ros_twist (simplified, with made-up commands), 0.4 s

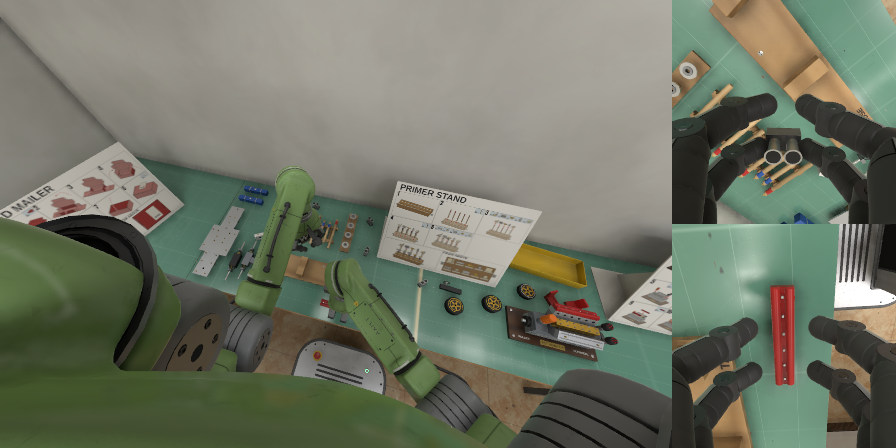R 279 47 63, 0 0 -100, -100 4 0, 34, tips 18 -25 147, 18 25 147, -18 25 147, -18 -25 146. L 401 190 192, -2 0 -100, -73 69 1, 12, tips 18 15 145, 18 -13 144, -18 -18 146, -18 18 146. Base. Camera 98 18 848, 50 13 -85, 26 -97 0

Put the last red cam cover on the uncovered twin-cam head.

right_twist: {linear: {x: 0.000, y: 0.000, z: 0.000}, angular: {x: 0.00, y: 0.00, z: 0.00}}
right_gripper: {position: 0.034}
right_thumb: {thumb_x: 0.000, thumb_y: 0.000, thumb_z: 0.000}
right_index: {index_x: 0.000, index_y: 0.000, index_z: 0.000}
right_middle: {middle_x: 0.000, middle_y: 0.000, middle_z: 0.000}
right_ring: {ring_x: 0.000, ring_y: 0.000, ring_z: 0.000}
left_twist: {linear: {x: 0.000, y: 0.000, z: 0.000}, angular: {x: 0.00, y: 0.00, z: 0.00}}
left_gripper: {position: 0.003}
left_thumb: {thumb_x: 0.000, thumb_y: 0.011, thumb_z: 0.006}
left_index: {index_x: 0.000, index_y: -0.015, index_z: 0.007}
left_middle: {middle_x: 0.000, middle_y: -0.015, middle_z: 0.007}
left_ring: {ring_x: 0.000, ring_y: 0.016, ring_z: 0.007}
cmd_vel: {linear: {x: 0.000, y: 0.000}, angular: {z: 0.000}}
